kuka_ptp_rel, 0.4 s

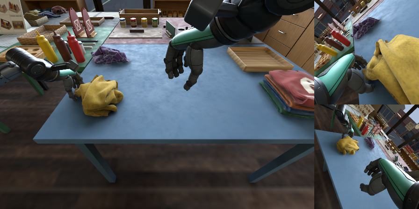R joints 131 53 -91 125 86 -66 43, 472 -55 195, 6 4 -100, 82 57 7, 36, tips 15 21 124, 21 73 125, 4 72 126, -12 73 121, -28 74 109. L joints 77 64 -61 95 56 -62 37, 640 337 15, 3 0 -100, -100 -8 -3, 62, tips 15 -7 124, 21 -83 125, 4 -83 125, -12 -84 122, -28 -86 109. Torso joints 141. Base. Head 0 30. Camera 205 0 378, 70 0 -71, 0 -100 0

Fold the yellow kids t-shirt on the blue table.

R: PTP_REL {A1 -0.03, A2 -0.03, A3 -0.02, A4 -0.06, A5 -0.01, A6 0.02, A7 -0.04}
R: GRIP(35.9)
L: PTP_REL {A1 0.01, A2 -0.06, A3 -0.01, A4 -0.08, A5 0.00, A6 0.01, A7 -0.04}
L: GRIP(33.0)
L: SET_thumb({thumb_x 2.0, thumb_y -27.1, thumb_z -1.9})
L: SET_index({index_x 0.0, index_y 11.3, index_z -1.0})
L: SET_middle({middle_x 0.0, middle_y 6.4, middle_z -1.0})
L: SET_ring({ring_x 0.0, ring_y 3.2, ring_z 0.0})
L: SET_little({little_x -0.1, little_y 3.2, little_z 0.1})
